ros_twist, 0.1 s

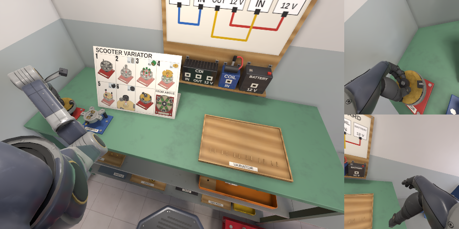R 338 -409 1131, 46 14 -87, 82 -46 36, 96, tips 15 -12 123, 21 106 124, 4 106 125, -13 107 122, -28 104 102. L 403 681 902, 0 0 -100, -49 -87 0, 23, tips 24 -27 125, 24 -67 125, 5 -63 125, -10 -42 56, -22 -42 51. Base. Head 18 52. Camera 103 24 1423, 59 19 -78, 31 -95 0

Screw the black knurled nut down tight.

right_twist: {linear: {x: 0.000, y: 0.000, z: 0.000}, angular: {x: 0.00, y: 0.00, z: 0.00}}
right_gripper: {position: 0.096}
right_thumb: {thumb_x: 0.000, thumb_y: 0.000, thumb_z: 0.000}
right_index: {index_x: 0.000, index_y: 0.000, index_z: 0.000}
right_middle: {middle_x: 0.000, middle_y: 0.000, middle_z: 0.000}
right_ring: {ring_x: 0.000, ring_y: 0.000, ring_z: 0.000}
right_little: {little_x: 0.000, little_y: 0.000, little_z: 0.000}
left_twist: {linear: {x: 0.003, y: -0.003, z: 0.004}, angular: {x: 0.00, y: 0.00, z: 0.23}}
left_gripper: {position: 0.026}
left_thumb: {thumb_x: 0.001, thumb_y: 0.013, thumb_z: 0.002}
left_index: {index_x: -0.001, index_y: -0.014, index_z: 0.001}
left_middle: {middle_x: 0.003, middle_y: -0.018, middle_z: 0.001}
left_ring: {ring_x: 0.000, ring_y: 0.000, ring_z: 0.000}
left_little: {little_x: 0.000, little_y: 0.000, little_z: 0.000}
cmd_vel: {linear: {x: 0.000, y: 0.000}, angular: {z: 0.00}}
head: {pan: 0.00, tilt: 0.00}
